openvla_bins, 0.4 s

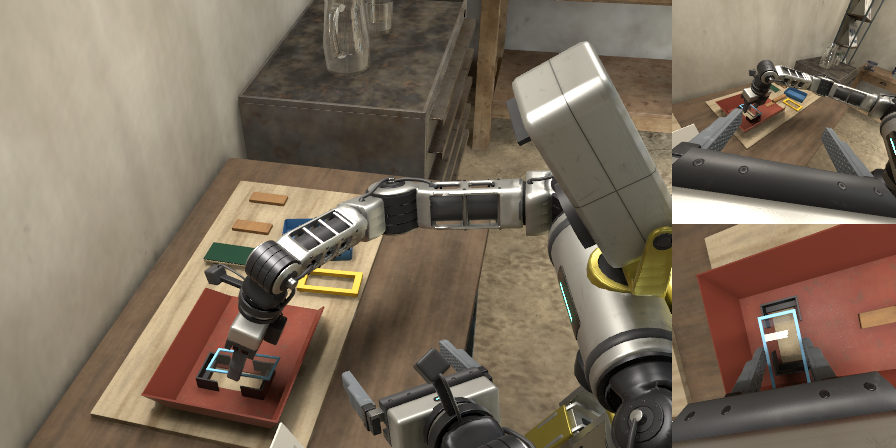R -150 216 1174, -29 74 61, 27 -54 79, 50. L 72 162 828, -34 -29 89, 93 -25 27, 110. Base. Camera 960, -6 -78 -62

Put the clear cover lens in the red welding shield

117 136 139 125 130 126 93 128 128 128 128 128 128 255 128 128 128
